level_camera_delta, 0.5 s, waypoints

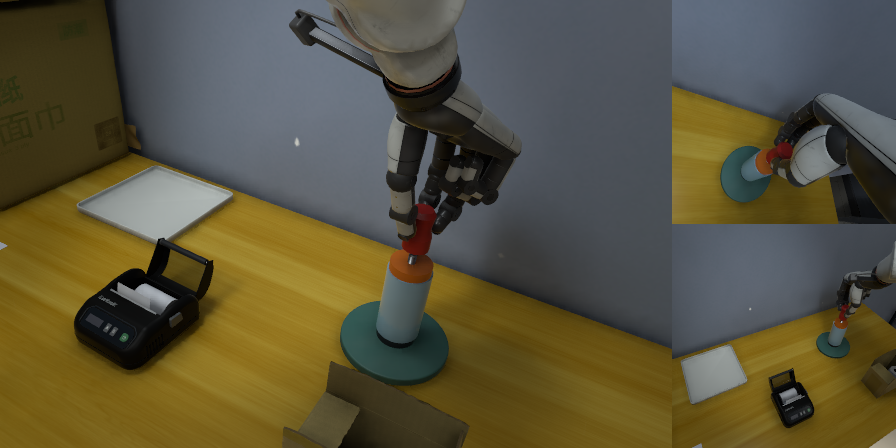R 130 308 507, 0 100 0, 73 0 68, 20, tips 22 46 176, 33 87 177, 8 87 177, -14 61 79, -31 60 72. Camera 1262, 5 54 84, 100 -10 0

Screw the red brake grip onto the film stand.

R499515499500500500485t501518494i499492497m500491496r500500500l501500500
